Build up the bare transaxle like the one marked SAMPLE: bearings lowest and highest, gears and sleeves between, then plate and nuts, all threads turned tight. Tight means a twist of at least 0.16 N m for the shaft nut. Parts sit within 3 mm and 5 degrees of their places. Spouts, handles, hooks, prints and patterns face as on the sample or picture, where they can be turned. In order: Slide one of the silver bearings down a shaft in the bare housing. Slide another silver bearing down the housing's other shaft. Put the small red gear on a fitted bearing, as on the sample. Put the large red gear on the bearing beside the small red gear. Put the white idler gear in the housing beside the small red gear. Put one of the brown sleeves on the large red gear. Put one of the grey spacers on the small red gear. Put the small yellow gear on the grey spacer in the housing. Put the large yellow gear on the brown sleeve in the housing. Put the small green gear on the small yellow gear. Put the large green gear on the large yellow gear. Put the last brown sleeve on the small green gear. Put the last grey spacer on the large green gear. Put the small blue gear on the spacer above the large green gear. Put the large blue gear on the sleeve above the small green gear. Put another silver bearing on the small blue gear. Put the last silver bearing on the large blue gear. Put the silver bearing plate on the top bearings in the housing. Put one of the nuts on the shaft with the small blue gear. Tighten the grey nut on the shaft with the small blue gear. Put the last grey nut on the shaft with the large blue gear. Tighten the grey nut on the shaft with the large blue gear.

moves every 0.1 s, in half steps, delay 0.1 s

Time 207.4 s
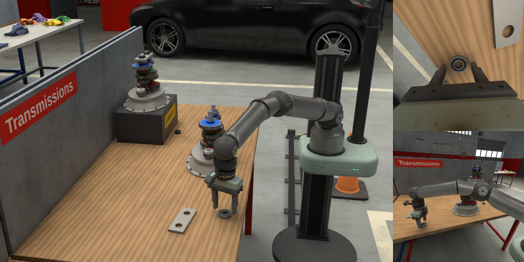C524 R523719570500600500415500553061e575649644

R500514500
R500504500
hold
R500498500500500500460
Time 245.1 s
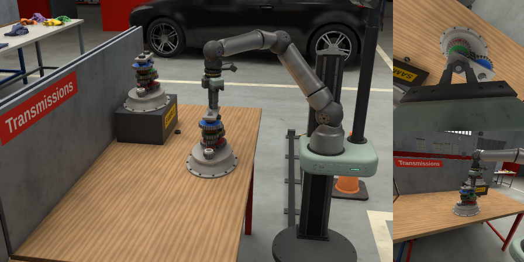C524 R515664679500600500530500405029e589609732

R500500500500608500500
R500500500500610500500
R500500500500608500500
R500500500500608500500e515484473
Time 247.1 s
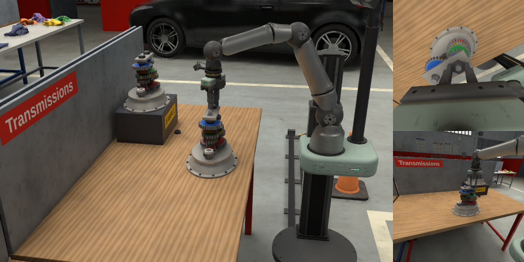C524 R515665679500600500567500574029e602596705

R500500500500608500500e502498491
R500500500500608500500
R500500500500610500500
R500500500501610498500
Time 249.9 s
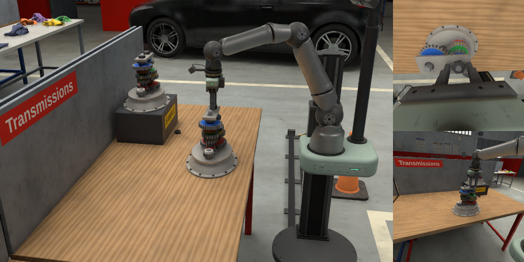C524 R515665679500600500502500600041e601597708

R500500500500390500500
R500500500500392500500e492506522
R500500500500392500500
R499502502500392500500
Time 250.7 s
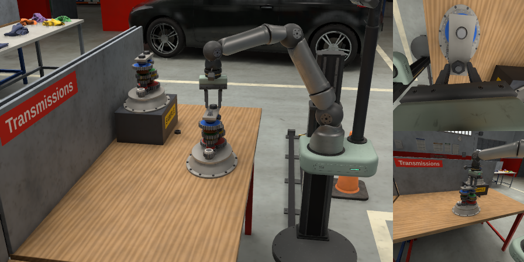C524 R515665679500600500400500491041e597600718

R500500500500392500500
R500500500500392500500
R501500498500390500500e484518531
R500502500500390500500
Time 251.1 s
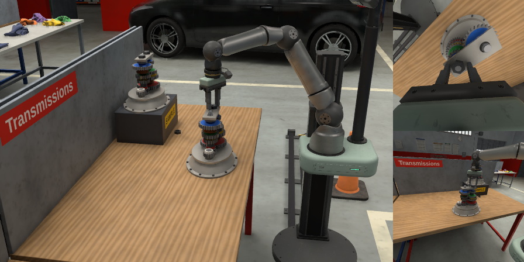C524 R515665679500600500440500420041e594603724

R499502502500392500500
R500500500498392499500e479528534
R500500500498394499500
R499500502500428500500
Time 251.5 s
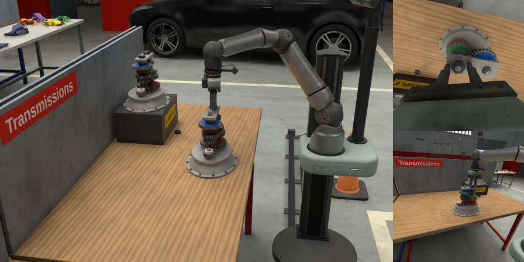C524 R515665679500600500519500402041e590608731

hold
R501500498500496500500
R500500500500500500460
R500500500
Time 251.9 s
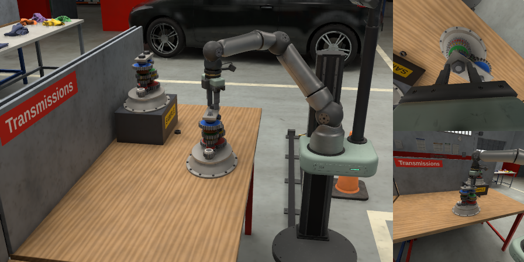C524 R515665679500600500550500413041e588611733

hold
hold
R500500500500504500500
R500500500500538500500
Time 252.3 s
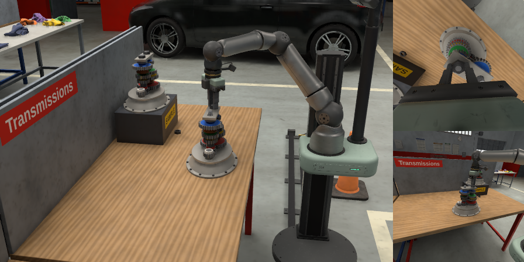C524 R515665679500600500549500413029e588611733

R500500500500582500500
R500500500500604500500e519476474
R500500500500608500500
R500500500500608500500
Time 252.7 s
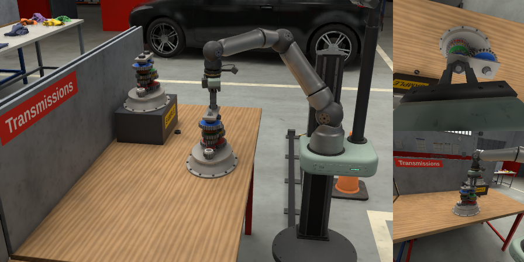C524 R515665679500600500500500400029e591607729

R500500500500608500500
R500500500500608500500e516484472
R500500500500610500500
R498500499500610500500
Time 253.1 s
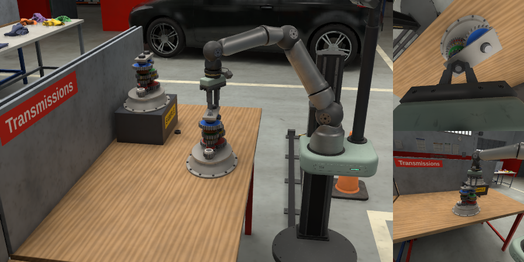C524 R515665680500600499426500433029e595602722

R498500499500608500500
R498500499500608500500e508490478
R498500499501608498500
R498500499501608498500
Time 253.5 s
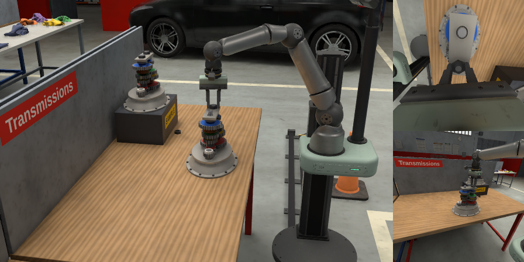C524 R515665680500600499401500511029e598599716

R498500499500610500500
R498500499500610500500e504496483
R498500499501608498500
R498500499500608500500
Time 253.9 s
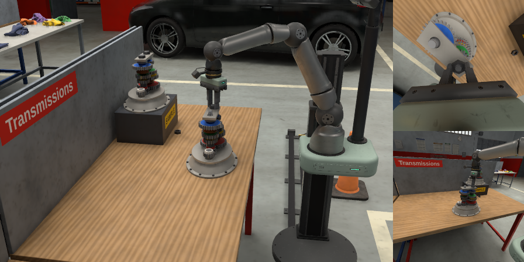C524 R515665680500600500442500581029e600598711

R498500499500608500500
R498500499500608500500e500498487
R498500499500608500500
R498500499500610500500
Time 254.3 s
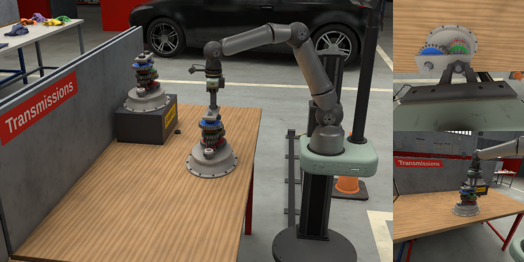C524 R515665679500600500521500598029e601597707

R498500499500610500500
R498500499500608500500
R500500500500608500500e499500492
R500500500500610500500
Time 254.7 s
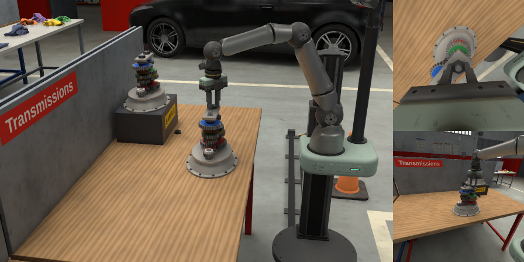C524 R515665679500600500587500550029e602596704

R500500500500610500500
R500500500500608500500
R500500500500606500500
R500500500500586500500
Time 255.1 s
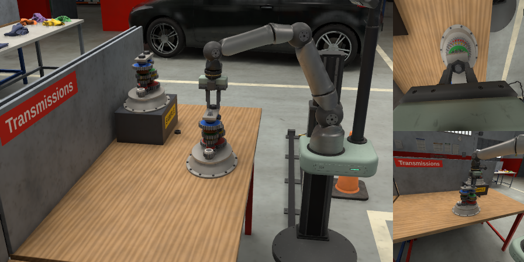C524 R515665679500600500595500469029e603596701

R500500500500558500500e498500499
R500500500500544500500
R500500500500542500500
R500500500500542500500
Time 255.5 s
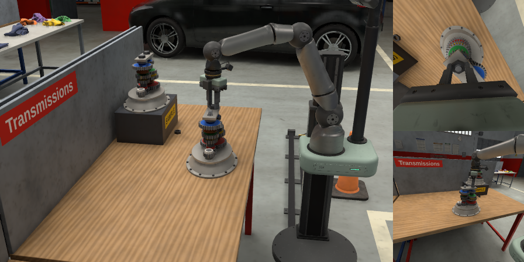C524 R515665679500600500568500426029e603596700

R500500500500540500500
R500500500500528500500
hold
hold
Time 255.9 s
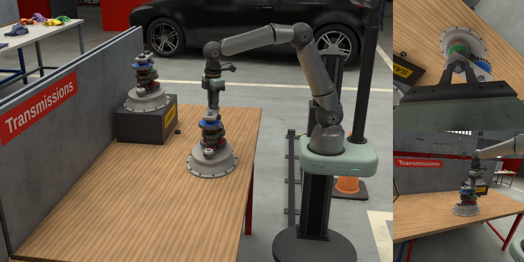C524 R515665679500600500548500412030e603596699

R500500500500508500513
hold
hold
hold
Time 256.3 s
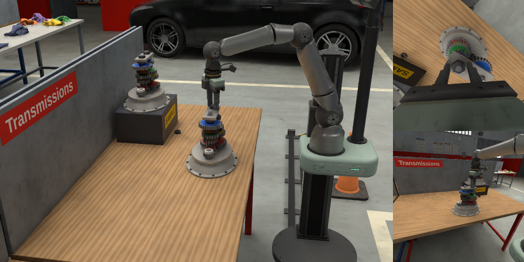C524 R515665679500600500546500411042e603596699

R500498500
R500480500
R500458500500498500500
R497448510501488496500
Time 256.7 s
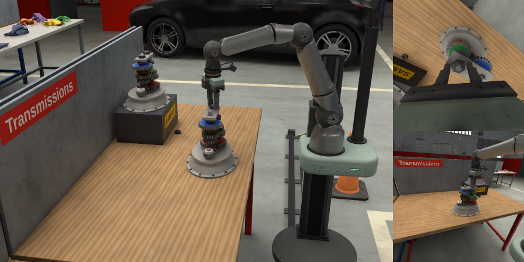C524 R515663680500600500544500410042e603596699

R490452523504478493503
R484474534505470491500
R484494537506468490500
R483508538508466491500e468516512
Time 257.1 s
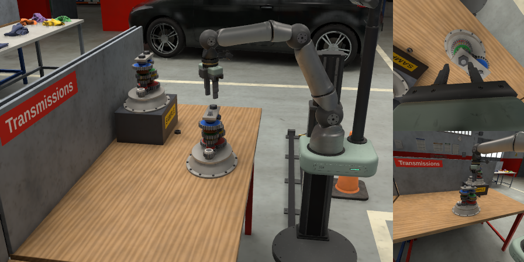C524 R513654684504600503558500418045e600597699

R484514537509466492500
R483518541509466492500
R482520540509466492500
R480524541509466492500
